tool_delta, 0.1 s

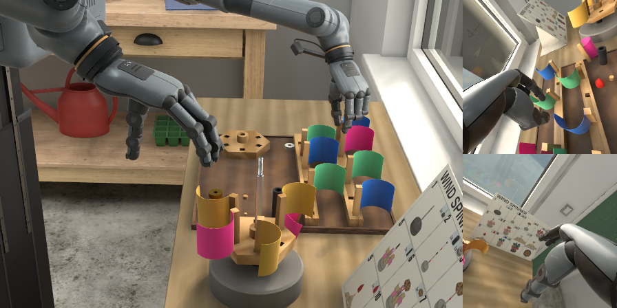R -70 433 833, 21 98 -7, 93 -22 -29, 96, tips 17 -13 122, 29 106 123, 6 107 125, -18 107 121. L 261 670 1427, 0 100 -6, -44 5 90, 11, tips 17 -27 123, 25 -65 125, 6 -43 75, -13 -40 66. Base. Camera 812, 1 47 88, 100 -2 0

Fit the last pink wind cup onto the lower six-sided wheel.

R500500500t500500500i500500500m500500500r500500500 L464530509500500506501t500500500i500500500m500500500r500500500 B500500500
